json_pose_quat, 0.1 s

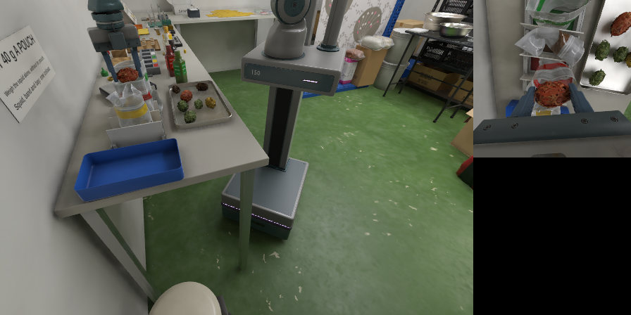R 491 -350 1003, 0 0 -100, -83 55 0, 56. Base. Camera 938 191 1236, -69 -30 -66, -40 92 0
{"arm": {"position": [0.491, -0.350, 1.003], "rotation": [0.001, 0.474, -0.881, 0.001], "gripper": 0.056}, "base": [0.000, 0.000, 0.000]}

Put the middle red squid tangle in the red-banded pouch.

{"arm": {"position": [0.491, -0.350, 0.988], "rotation": [0.001, 0.472, -0.881, 0.002], "gripper": 0.055}}
